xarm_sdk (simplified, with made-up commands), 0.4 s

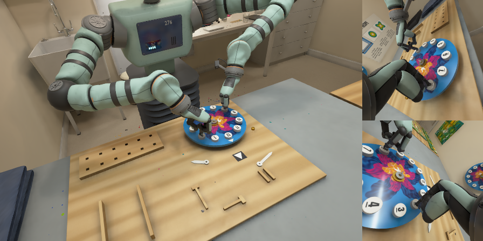R 506 -36 57, 1 1 -100, 64 77 1, 0, tips 18 37 68, 15 36 103, 5 36 63. L 421 109 56, 1 0 -100, -65 76 -1, 0, tips 18 -37 68, 15 -35 103, 5 -37 63. Base. Camera 914 -239 480, -74 25 -62, 40 91 -10
right.set_servo_cartesian([505.6, -36.2, 56.6, 179.2, -0.1, 140.0])
right.set_gripper_position(0)
right.move_thumb(17.8, 36.8, 67.5)
right.move_index(15.1, 36.2, 103.1)
right.move_middle(5.0, 36.5, 62.8)
left.set_servo_cartesian([420.9, 109.4, 56.0, -179.5, 0.1, -139.6])
left.set_gripper_position(0)
left.move_thumb(17.8, -37.1, 67.7)
left.move_index(15.4, -35.0, 102.6)
left.move_middle(5.2, -36.7, 62.5)
base.move(0.0, 0.0, 0.0)

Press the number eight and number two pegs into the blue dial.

right.set_servo_cartesian([497.3, -39.5, 70.8, 179.9, -0.1, 140.1])
right.move_thumb(17.9, 37.5, 68.2)
right.move_index(14.0, 43.0, 105.5)
right.move_middle(4.9, 36.7, 62.7)
left.set_servo_cartesian([429.0, 113.9, 69.6, -180.0, 0.0, -139.6])
left.move_thumb(18.6, -37.7, 68.3)
left.move_index(13.4, -46.1, 106.0)
left.move_middle(5.4, -36.6, 62.9)
base.move(-0.2, 0.0, 0.0)
